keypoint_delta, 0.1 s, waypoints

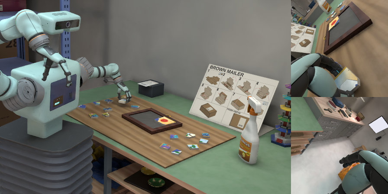R -269 368 1216, 0 100 0, 90 0 -44, 81, tips 13 -10 103, 18 89 104, 3 90 105. L -100 825 2361, -1 100 0, -86 -1 51, 42, tips 13 -12 105, 18 -67 105, 4 -67 105. Base. Camera 874, 2 32 95, 100 -5 0

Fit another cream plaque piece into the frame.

R500500499500500501500501501 L527492473511501487493500515t500489499i500507499m500505499 B500500500
